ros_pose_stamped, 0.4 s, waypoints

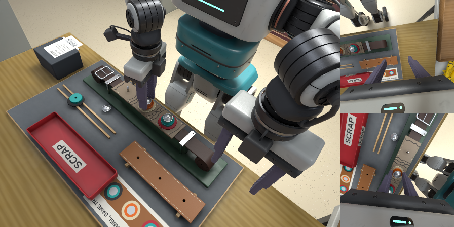R 401 2 104, 0 0 -100, -96 -26 0, 35. L 471 310 202, 0 0 -100, 3 100 0, 78. Base. Camera 703 304 602, -50 -35 -79, -65 76 7
right_pose: {position: {x: 0.4007, y: 0.0023, z: 0.1043}, orientation: {x: 0.795, y: -0.607, z: -0.001, w: 0.002}}
right_gripper: {position: 0.0354}
left_pose: {position: {x: 0.4706, y: 0.3095, z: 0.2019}, orientation: {x: 0.016, y: 1.000, z: -0.002, w: 0.001}}
left_gripper: {position: 0.0781}
base: {forward: 0.0000, left: 0.0000, turn_left: 0.000}

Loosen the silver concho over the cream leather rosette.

right_pose: {position: {x: 0.4006, y: 0.0024, z: 0.1041}, orientation: {x: 0.796, y: -0.605, z: -0.001, w: 0.003}}
right_gripper: {position: 0.0194}
left_pose: {position: {x: 0.4709, y: 0.3095, z: 0.2017}, orientation: {x: 0.016, y: 1.000, z: -0.002, w: 0.001}}
base: {forward: -0.0001, left: 0.0000, turn_left: 0.000}
